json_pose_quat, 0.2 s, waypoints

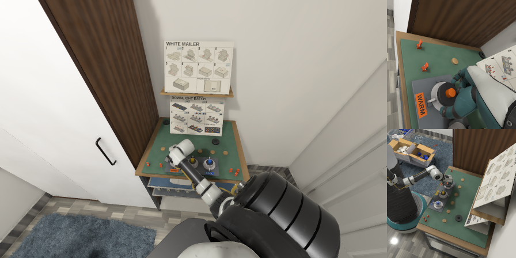R 488 -306 57, 0 -1 -100, 100 -5 0, 43, tips 15 7 125, 15 86 126, 7 44 74, -10 41 66, -21 39 59. Base. Head -43 42. Camera 52 -61 754, 54 -50 -67, -68 -73 0
{"arm": {"position": [0.488, -0.306, 0.057], "rotation": [0.001, 0.725, 0.689, -0.003], "gripper": 0.043, "thumb": [0.015, 0.007, 0.125], "index": [0.015, 0.086, 0.126], "middle": [0.007, 0.044, 0.074], "ring": [-0.010, 0.041, 0.066], "little": [-0.021, 0.039, 0.059]}, "base": [0.000, 0.000, 0.000], "head": [-0.749, 0.732]}

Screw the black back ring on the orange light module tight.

{"arm": {"position": [0.488, -0.305, 0.057], "rotation": [-0.003, 0.544, 0.839, -0.002], "gripper": 0.042, "thumb": [0.016, 0.007, 0.125], "ring": [-0.010, 0.041, 0.065]}}
